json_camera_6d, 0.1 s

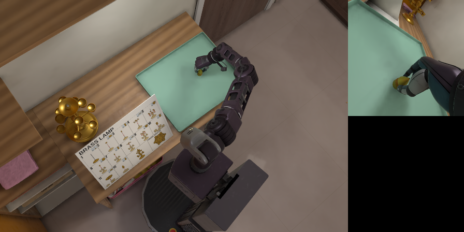R 136 -235 1826, -6 31 95, -99 13 -11, 12, tips 13 21 105, 13 53 106, 6 37 58, -9 34 52, -17 33 47. Base. Camera 1688, 6 -31 -95
{"arm": {"position": [0.136, -0.235, 1.826], "rotation": [0.153, 0.941, -0.302, -0.986, 0.125, -0.109], "gripper": 0.012, "thumb": [0.013, 0.021, 0.105], "index": [0.013, 0.053, 0.106], "middle": [0.006, 0.037, 0.058], "ring": [-0.009, 0.034, 0.052], "little": [-0.017, 0.033, 0.047]}, "base": [0.000, 0.000, 0.000]}

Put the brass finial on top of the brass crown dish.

{"arm": {"position": [0.137, -0.237, 1.821], "rotation": [0.153, 0.941, -0.302, -0.986, 0.125, -0.110], "gripper": 0.000, "thumb": [0.014, 0.040, 0.099], "index": [0.016, 0.035, 0.099], "middle": [0.006, 0.037, 0.055], "ring": [-0.009, 0.034, 0.051], "little": [-0.017, 0.033, 0.045]}, "base": [0.000, 0.000, 0.001]}
